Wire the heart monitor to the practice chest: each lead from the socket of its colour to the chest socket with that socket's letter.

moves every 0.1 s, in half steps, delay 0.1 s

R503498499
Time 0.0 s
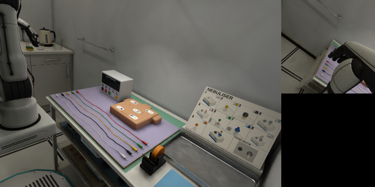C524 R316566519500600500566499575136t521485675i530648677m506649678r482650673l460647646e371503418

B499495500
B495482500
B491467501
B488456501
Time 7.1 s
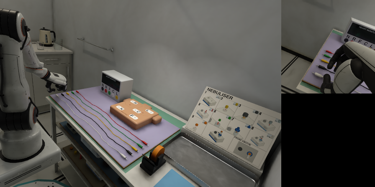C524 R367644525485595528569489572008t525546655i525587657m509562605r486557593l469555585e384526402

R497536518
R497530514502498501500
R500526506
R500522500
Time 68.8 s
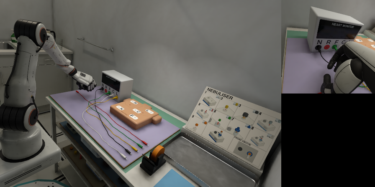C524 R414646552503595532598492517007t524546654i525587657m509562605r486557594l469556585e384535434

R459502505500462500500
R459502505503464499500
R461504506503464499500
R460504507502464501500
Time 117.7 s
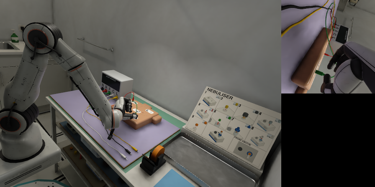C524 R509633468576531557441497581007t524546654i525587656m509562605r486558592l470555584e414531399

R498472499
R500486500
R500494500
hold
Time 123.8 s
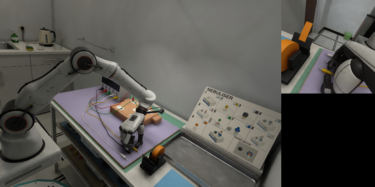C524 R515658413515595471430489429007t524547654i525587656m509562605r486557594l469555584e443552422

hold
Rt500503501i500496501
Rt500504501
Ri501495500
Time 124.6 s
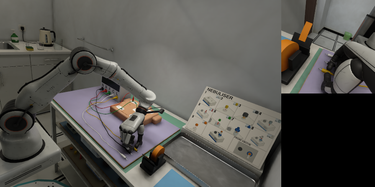C524 R515658413515594471430489429000t525551655i526580656m509562605r486557594l469555584e443552422

Rt500500499i499500500
Rt500502498i500498498m500500497r500501497l501501498
Rm500499495r500500496l501501496
Rt500504499r500500496
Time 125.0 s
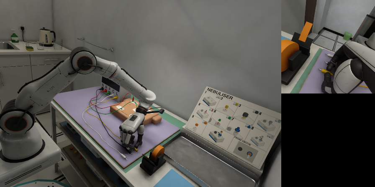C524 R515658413515594471430489429000t524551654i526578656m509562604r486557593l470555584e443552422

Ri500498500m500500495r499500496l501501496
Rm500500495r499500496l501501497
Rr500500496l500501497
Rm500500496r500501496l500501497
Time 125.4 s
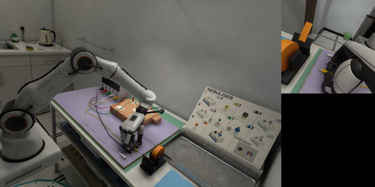C524 R515658413515594471430489429000t524552654i526578656m509562598r486557588l470557579e443552422

R496502498503500499500
R496494498m500501497r500501497l500501497
R499482497
R499468497503500499500i501497499m500501498r500502498
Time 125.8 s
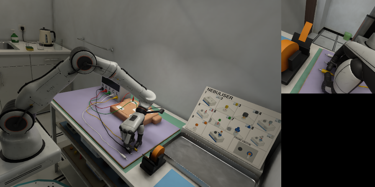C524 R514658413515595471430489429000t524552654i526579657m509562594r486558584l469558575e443552422

R500456500508504501500t501502499m500501500r499502500l501500501
R499446502516510502500m500500502r499501502l501499502
R503438508524514505500m500500503l501499503
R507434516530516506500m500499503r500499502
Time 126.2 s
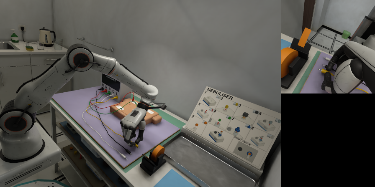C524 R514649414513596477428493431000t525552654i527579657m509563593r486560583l470558575e440548419

R512438524534518507500
R512444533533518509500t500503499m499500500r500500499
R515452543533518509500t500504499i500496498m500501498l500500499
R516460550534518507500m500501497r500501497l500501498
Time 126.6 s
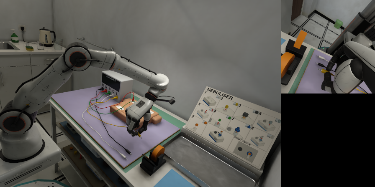C524 R516636420506600499420504441000t525552654i527578657m509562596r486559585l470557577e441547414

R516466554534518507500l500501498
R518474557534518507500m500500498r500501498
R521480560534518507500t501504498l501500499
R521486560534518507500
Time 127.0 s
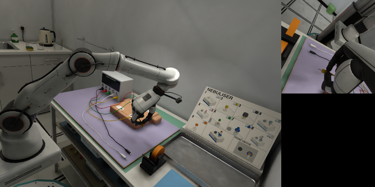C524 R520628433502597523412512455000t524552655i526578657m509563593r486560582l469558575e446552412

R520488562534518506500
R520490562534518506500
R520492562534518506500
R520494562536518506500
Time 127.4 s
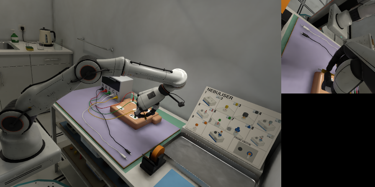C524 R525625448501589545406516470000t524552655i526579657m509563592r486560582l469558574e453558411

R520494562536518506500
R521494560534518507500
R520494562534520506500
R520496562534520506500
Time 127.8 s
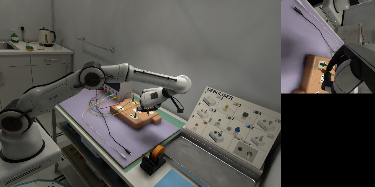C524 R530623463504576565402516487000t524552655i526578657m509563592r486560582l469558574e457564410

R520494562536520506500
R520496562536520506500
R519496564536520506500
R517496563534520506500
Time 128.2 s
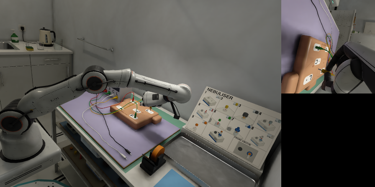C524 R535621478510558581401511504000t524552655i526578657m509563592r486560582l469558574e459567409

R517496559532518507500
R515496554530518506500
R510500543524514504500
R507500531519510501500
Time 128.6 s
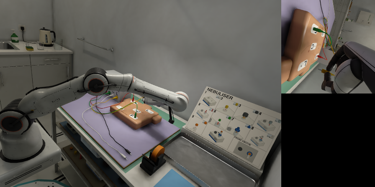C524 R539619491518539590402503519000t524552655i526579657m509563592r486560582l469558574e461569410

R503500519511508500500
hold
Rt501503499
Rt501502499i501497498m500500501r500500501l500500501
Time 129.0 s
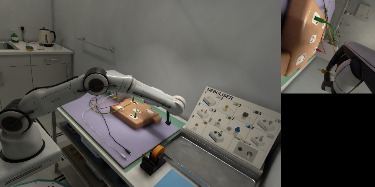C524 R541619496523531592403500524000t524552655i526579657m509563592r486560582l469558574e460569411

Rm500500503r500499502l501499502
Rt500502499r500499503
Ri500497499m500499503l501499502
R497498501
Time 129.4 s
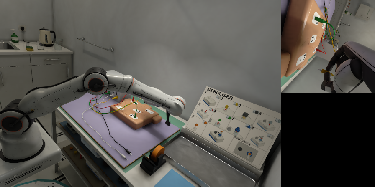C524 R541619496523531592403500524000t525552655i526578656m509563594r486559584l470557576e460569411

hold
R496498500
hold
hold
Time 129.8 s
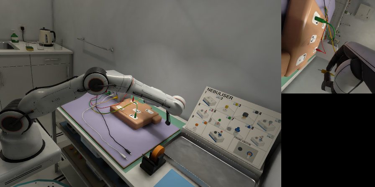C524 R541619496523531592403500524000t525552655i526578657m509562596r486559585l470557577e460569411

R498512499501500503500t501503499i501496498m500500501r500500501l500500501
R498526499t501506498i501494497m500501500r500500499l500501500
R498540499500500504500t501508496i502492495m500501497r499501497l500501498
R498544499500500504500t501508497l501501497
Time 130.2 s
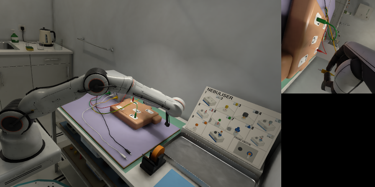C524 R541622496523531592403499524000t525552655i526578657m509562596r486559586l469557578e461570411

R498544499500500504500m500500496r500501496l501501497
R498538499i501492496m500501496r500501497l500501497
R498530499
R496522498
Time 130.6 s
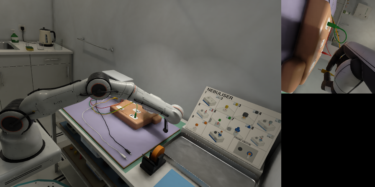C524 R541632496522531593403496524000t525552655i527578657m509563591r486560581l469559574e464575411

R496516498
R498510499t500508496r500501499
R497506501
R497502503
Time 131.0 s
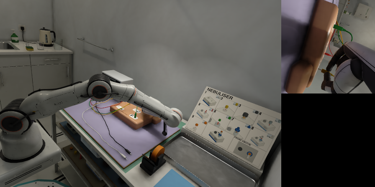C524 R541636496522531592403496524000t525552655i526578657m510564589r486560580l469559573e464576411

R497504501
R499504497t502510496i502490495
R499504493t502511495i502489494
Rt503513494i503487493
